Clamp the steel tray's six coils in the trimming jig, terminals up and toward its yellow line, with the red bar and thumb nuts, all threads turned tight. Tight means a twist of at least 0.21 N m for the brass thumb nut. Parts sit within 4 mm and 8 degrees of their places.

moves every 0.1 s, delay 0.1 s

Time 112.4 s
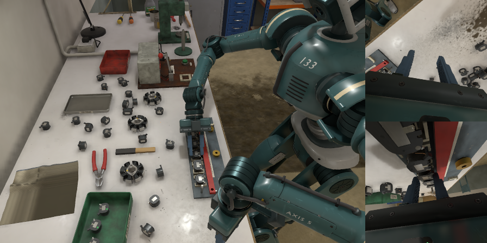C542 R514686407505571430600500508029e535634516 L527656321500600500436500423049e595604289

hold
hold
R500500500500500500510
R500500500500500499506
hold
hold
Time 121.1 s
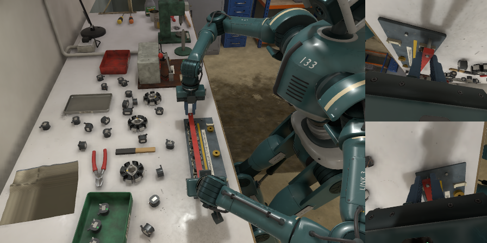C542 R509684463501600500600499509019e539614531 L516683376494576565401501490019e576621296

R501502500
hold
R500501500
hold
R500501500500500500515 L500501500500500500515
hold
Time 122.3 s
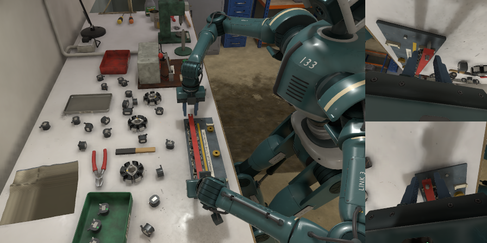C542 R509685463501600501600499509034e539614531 L516684376494576565401501490034e576622297

R515464485500492500500 L501470487496492494500
R530474472500484500500 L500473495491484488500
R538494465500479500500e484498481 L499480500487476482500e486484503
R538512464500478499500 L499489501484470479500e480487506
R531521471500482499500 L499495501483466480500e477490509
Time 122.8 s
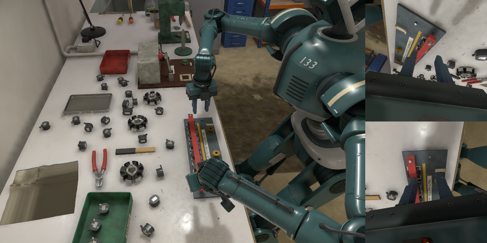C542 R521674452500600501595500531039e535610527 L516671372494585552408516463039e577615295

R521519480500488499500 L499498501482464482500e475491511
R511512489500494500500 L499499501482462485500
R504504496 L499501500482462487500
L500503500482462490500
L500504500483463493500
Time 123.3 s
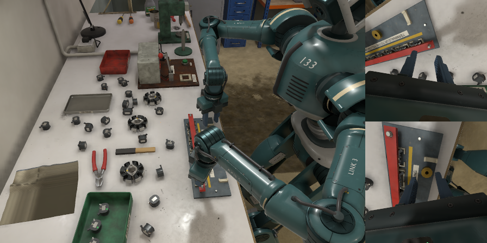C542 R529681444500600501589499545039e530614519 L516671373497598520456517411039e564610301

L500504500486470496500e478495517
L500504500490479497500
L500502500494488498500
hold
hold
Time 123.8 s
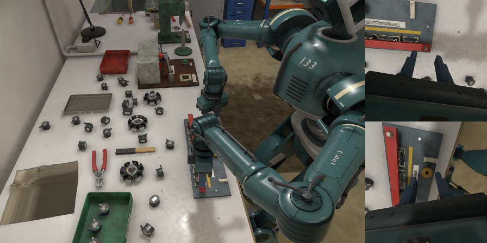C542 R529680444500600501589499545039e530614519 L516673373500600500496500400039e554609309

hold
R500512500
R500522500
R500525500
R500521501
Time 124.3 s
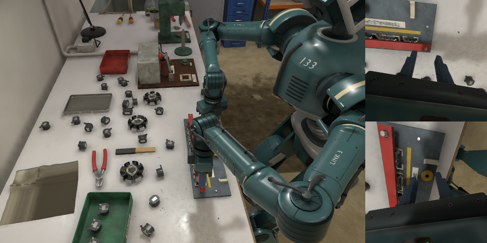C542 R529686444500600501589499545039e531617519 L516673373500600500496500400039e554609309

R501513500
hold
hold
R500500500500500500461
hold
hold
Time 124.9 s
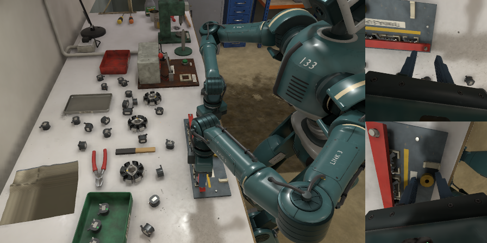C542 R529691444500600501589499545039e531620518 L516673373500600500496500400039e554609309

hold
hold
hold
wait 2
R500484500
R499469500500498500500
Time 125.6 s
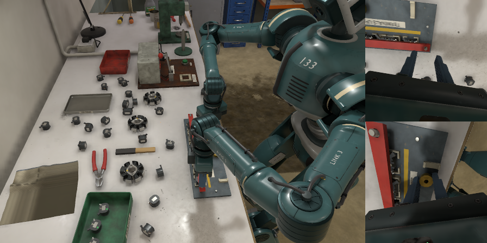C542 R529690444501600501589499545027e531620518 L516673373500600500496500400039e554609309

R498462502500491500500
R498466504500482500500e499476504
R496476506500470499500
R494489508500460499500
R493495509500455499500
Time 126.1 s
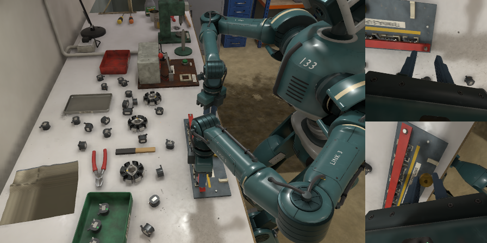C542 R528675446500600501570499572027e531610521 L516673373500600500496500400039e554609309

R493496509500454500500
R493497508500454500500
R493497509500454500500
R493498509500454500500e505492508
R494499509500454500500e504491505
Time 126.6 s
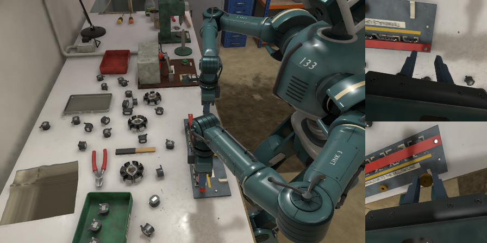C542 R524673451500600500495500600027e533608525 L516673373500600500496500400039e554609309

R493500509501453500500
R493500509501453499500 L501500502
R493499509500453499500 L504497512
R494500509500454500500 L509496525
R494500509500454500500 L514496538
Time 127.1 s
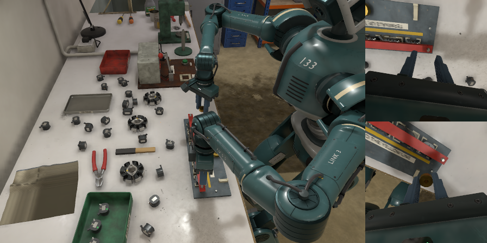C542 R520673456500600500422500563027e536605528 L517672376500600500496500400039e553609310

R493500509500453499500 L518497546
R493500509500454499500e504494505 L519501549
R493500508500454500500 L519506550
R493499508500454500500 L518513547e477509539
R493500509500453499500 L517519543501500501500e482512536
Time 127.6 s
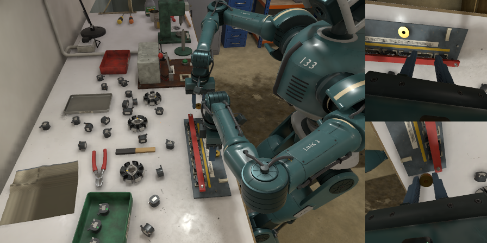C542 R517673460499600500401499485027e538603531 L526673400500600499496499400039e541611325

R493500509500453499500 L513519533
R494500509500454500500 L509515522
R494500509500454500500 L505508511
R494500509500453500500
R493500508500453500500 L500500501
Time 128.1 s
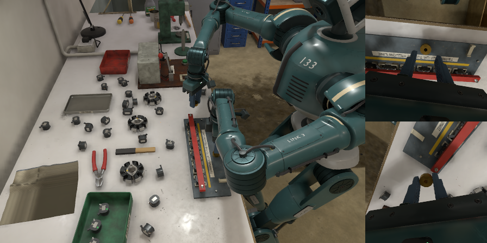C542 R513673465500600499445499417027e541603534 L531680413499600500496500400039e535617338

R493500509500454500500e503496503 Le500500500
R494500509501454499500e502495502
R494500509501453499500e502497502
R493501509500454500500e504499504
R493500508500457500500e503499503
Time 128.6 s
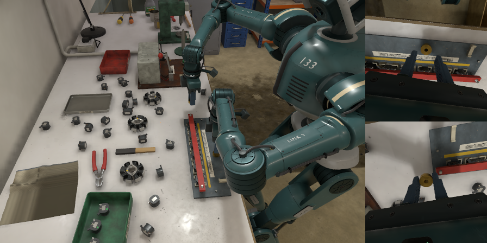C542 R509673470500600500533500406027e543602536 L531680413499600500496500400039e535617338

R495500507500465500500e503499503
R497500505500474500500
R498500502500486500500
R499500500500495500500
hold
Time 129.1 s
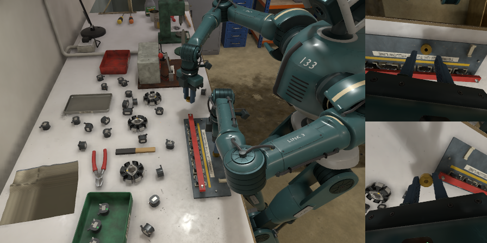C542 R508673472500600500567500426027e544602537 L531680413499600500496500400039e535617338

hold
R500500500500500500500 L501511500
L502522500
R500500500 L502526500
L501521500
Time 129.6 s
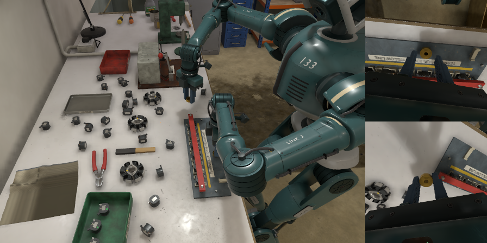C542 R508673472500600500567500426027e544602537 L532687413499600500496500400039e536621339

L501513500
L500505500
hold
L500499500500500500461
hold
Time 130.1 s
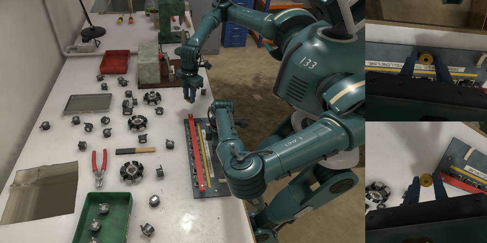C542 R508673472500600500567500426027e544602537 L532691413499600500496500400039e536623339

hold
hold
hold
hold
R501499489 L500484500
R502499478 L499468499500499500500e497482497
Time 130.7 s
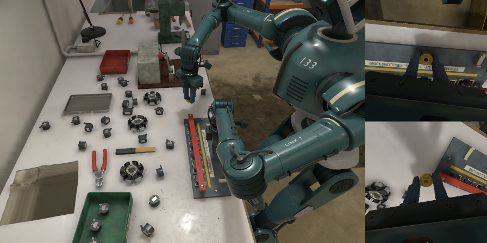C542 R508673472500600500567500425027e544602537 L532690413499600500496500400027e536623339

R502503471 L496459492500491500500e499477489
R502509472 L493462482500480500500e504480482
R501514481 L488474471500467500500e510486474
R501515491 L485486462500458500500
R500510498 L484495458500454499500
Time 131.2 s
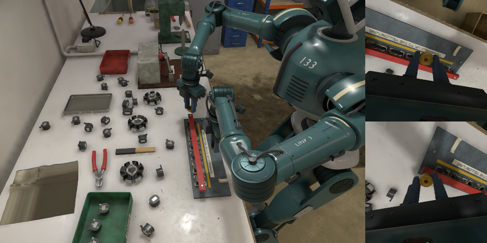C542 R509677460500600500567500426027e536603528 L528673404499600500531500405027e537613331

R500503500 L484499458500453500500
L483501458499452500500
L483502458499453500500e522498472
L483504460500455500500e521498476
L485508463500458501500e519501481
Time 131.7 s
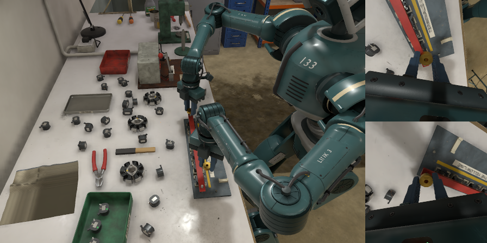C542 R509679460500600500567499426027e535604528 L519673380500600500594500467027e551613312

L490513474499471501500
R500500500 L495516487499485500500
L499511496500495500500
hold
L500500500
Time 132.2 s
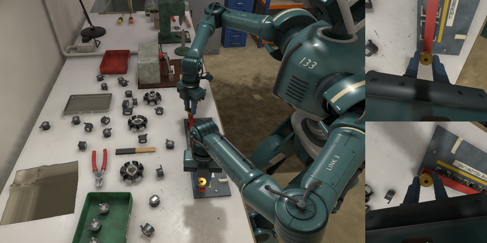C542 R509679460500600500567499426027e536604528 L516678373500600500600500496027e554615309

L500500500500500500500
hold
R501501500 L501501501
R502502501 L502502502
R502503501 L501503502
R501503501 L500503501
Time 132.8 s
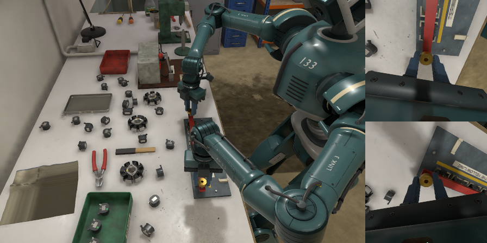C542 R509680460500600500567500426027e536605528 L516679373500600500600500496027e554616309

R500504500 L500504500
R500504500 L500504500
R500504500 L500504500
R500503500 L500503500
L500503500
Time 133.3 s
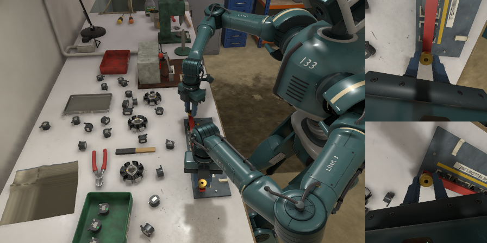C542 R509682460500600500567499426027e536606528 L516681373500600499600500495027e554617309

hold
hold
L500500500
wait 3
R500501500500524500504 L500501500500524500504
R500501500500548500500 L500501500500548500500
R500501500500559500500 L500501500500560500500
R500501500500561501500 L500501500500561499500e498492500
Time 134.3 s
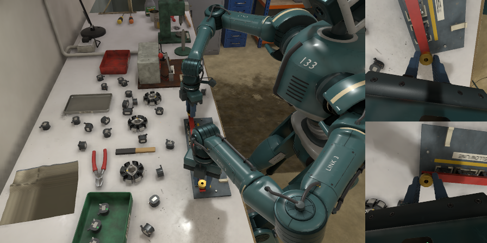C542 R509682460500600499530499404027e536606528 L516681373500600499589500454027e554616309

R500501500500561501500 L500501500500560499500
R500501500500562500500e500501500 L500501500500561499500
R500501500500561500500 L499501500500561499500
R500501501500561500500 L499501500500561499500
R500501501500561501500 L499501501500561499500
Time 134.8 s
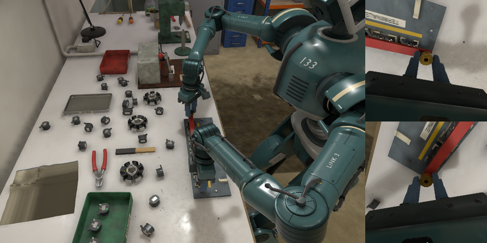C542 R509682460500600499422499438027e536609528 L516681373500600500489500401027e554613309

R500501501500561501500 L499501501500561500500e498494501
R500501501500561500500 L499501501500561500500
R500501501500561500500 L499501501501561500500
R500501501500561500500e500504499 L499501501501561499500
R500501501500562501500 L500501501500561499500e497494502
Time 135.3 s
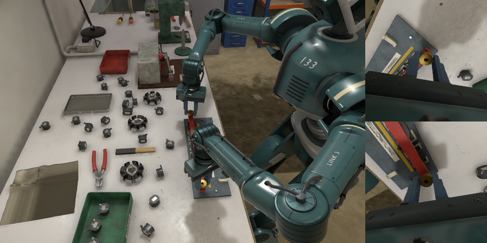C542 R509682459500600500405500531027e537611529 L516681373500600501411500454027e554611309

R500501501500561501500 L500501501500561500500
R501501501500560500500 L500501501500561500500
R501501501500560500500e500503499 L500501501500560499500
R501501501500561500500 L500501501500561499500
R501501501500561500500 L500501501501561499500e497495503
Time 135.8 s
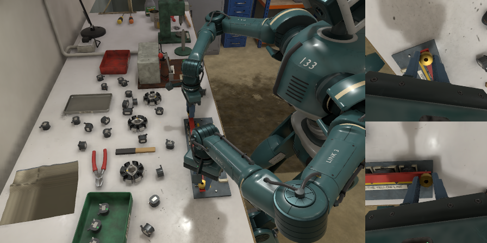C542 R509682460499600500483500599027e537613529 L516681373500600500418500557027e553609310

R501501501500561500500 L500501501501561499500
R501501501500561500500 L500501501500561499500
R501501501500561500500 L500501501500562500500
R501501500500561500500e501504500 L500501501501561500500e499496501
R501501500500559500500 L500501500501559499500
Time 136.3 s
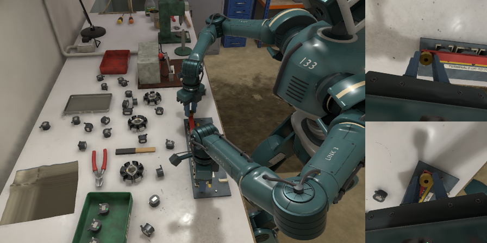C542 R509682460500600500579500561027e538616529 L516681373500600500513500599027e552607310

R501501500500552500500 L500501500500552499500
R501501500500540500500 L500501500500540500500
R501501500500523500500 L500501500500523500500
hold
hold
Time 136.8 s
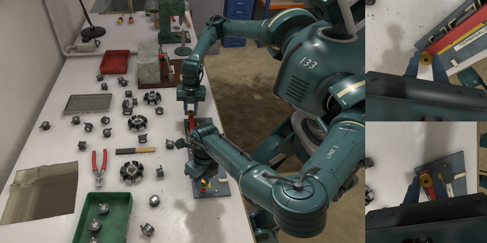C542 R509682460500600500600500495027e538618529 L516681373500600499574500567027e552606311

hold
R500500500500500500500
hold
hold
hold
R500500500500500500500
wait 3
R500500500500500500510 L500501500500499500510
R500500500500500500508 L500501500500499500508
hold
L500500500500500500500
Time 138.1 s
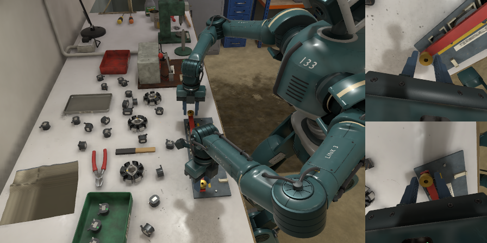C542 R509682460501600500600499494035e538618529 L516682373500600499574500568035e552606311

R500500500500494500500 L500500500500495500500
R500501500500474500500 L500500500500474500500
R500501500500453500500 L500500500500453501500
R500501500500443499500 L499500500500443501500
R500500500500441499500 L500500500500442500500e501502499
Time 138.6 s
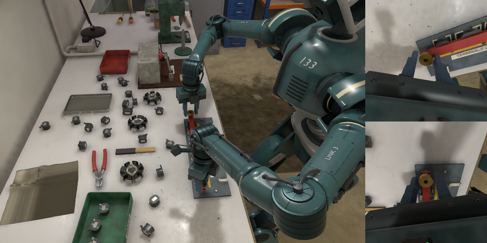C542 R509682460501600500588499548035e538617529 L516682373500600500527500596035e552608310

R500500500500441500500 L500500500500441500500
R500500500500441500500e498491500 L500499501500441501500
R500500500500441500500 L500500500500441501500
R499500500500441499500 L500500500500441500500e500503501
R500500500500441499500 L500501500500441500500
